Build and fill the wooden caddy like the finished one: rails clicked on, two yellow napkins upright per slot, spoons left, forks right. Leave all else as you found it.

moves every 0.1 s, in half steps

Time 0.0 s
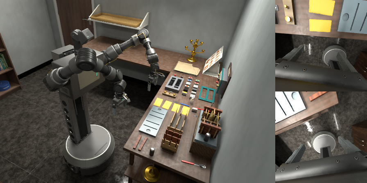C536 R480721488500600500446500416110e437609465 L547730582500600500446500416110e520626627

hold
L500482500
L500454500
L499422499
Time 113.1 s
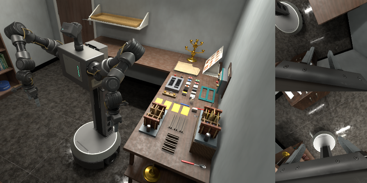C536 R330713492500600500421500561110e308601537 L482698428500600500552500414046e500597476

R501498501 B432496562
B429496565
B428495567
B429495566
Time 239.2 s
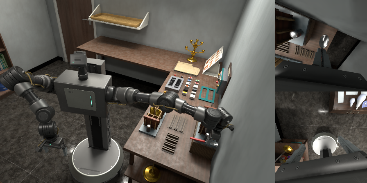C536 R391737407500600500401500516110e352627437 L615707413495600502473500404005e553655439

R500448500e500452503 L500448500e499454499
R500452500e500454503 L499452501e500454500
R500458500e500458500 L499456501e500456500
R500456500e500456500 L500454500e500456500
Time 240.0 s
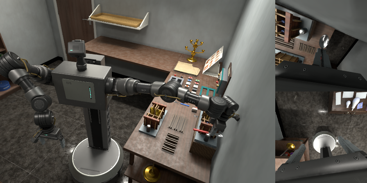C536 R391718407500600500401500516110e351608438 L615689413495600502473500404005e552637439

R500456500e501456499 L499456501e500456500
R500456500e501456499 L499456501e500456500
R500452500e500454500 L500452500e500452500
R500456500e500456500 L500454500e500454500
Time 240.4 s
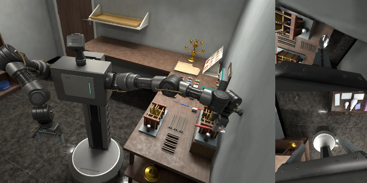C536 R391709407500600500401500516110e352599438 L616679413495600502473500404005e552628439

R499456501e500456500 L499454501e500456500
R499456501e500456500 L499454501e499456499
R500456500e500456500 L499456499e500456500
R500458500e500458500 L500458500e500456500
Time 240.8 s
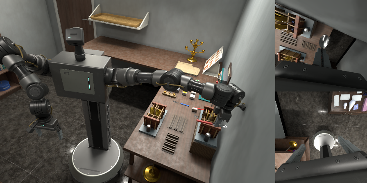C536 R391700407500600500401500516110e351590438 L615671413495600502473500404005e552619439

R500462500e500460497 L500462500e500458500
R499470501e502466493 L499470501e501462499
R499484501e503478494 L499482501e501476499
R499494499e501492499 Le500490500
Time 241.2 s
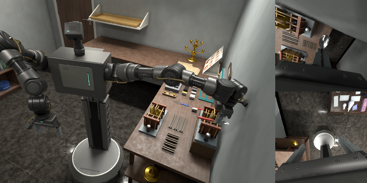C536 R391695407500600500401500516110e352583437 L615665413495600502473500404005e553611439

hold
hold
hold
R499498501
hold
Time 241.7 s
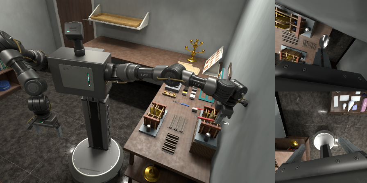C536 R391695407500600500401500516110e352583437 L615666413495600502473500404005e553611439

B500500504
B500500513
B500500525
L503500503 B500500536
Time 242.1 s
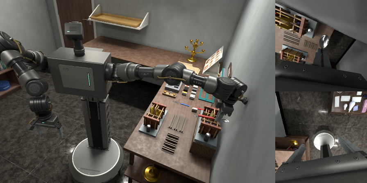C536 R393695406500600500401500514110e354583435 L617665417495600502475500403005e555611444

R506498503 L504500504 B500500546
L503500506500498500500 B500500556
L501500504 B500500564
B500500571
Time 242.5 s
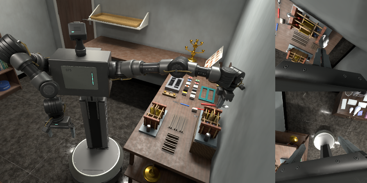C536 R412695404500600500400500498110e368583426 L631665451495600501491500400005e565611465

L500498503 B500500577
B500500581
B500500583
B500500584
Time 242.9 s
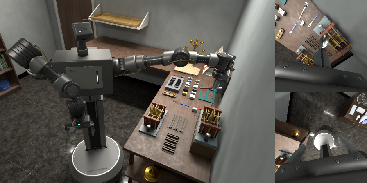C536 R438695405500600500403500475110e390583418 L641666501495600500514500401005e573612500

R500500500 L499498501 B500500585
B500500583
B500500579
B500500574
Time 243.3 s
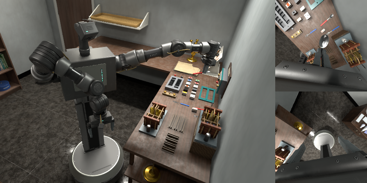C536 R464695413500600500411500453110e414584414 L639666553495600498537500407005e573612537

B500500567
L497498497 B500500560
B500500550
R497500497 L499496496 B500500541
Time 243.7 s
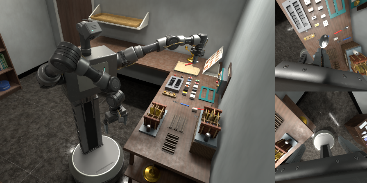C536 R481695423500600500421500439110e432584415 L629666591495600497552500415005e567612563

L499496496 B500500530
R497500497 L500498494 B500500518
R497500497 B500500507
R496500496 L500498494
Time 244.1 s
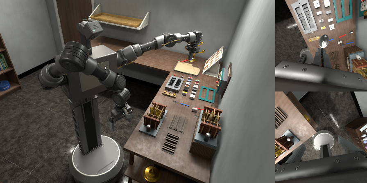C536 R486695427500600500425500434110e438583416 L625666604495600497557500418005e564612572

hold
hold
hold
L497502503499502501500
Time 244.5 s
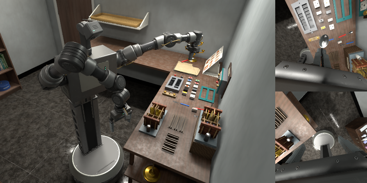C536 R486695426500600500425500434110e438583416 L625665603495600497557500418005e564612572

L484516512496516504500
L468534522490534507500
L454552527483550508500
L446566524477560508500
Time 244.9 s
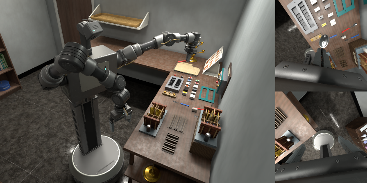C536 R486695426500600500425500434110e438583416 L620671606491599492539496408005e562611577

L442574511473564504500
L444576496470562501500
L445574478469562499500
L446574463468562495500
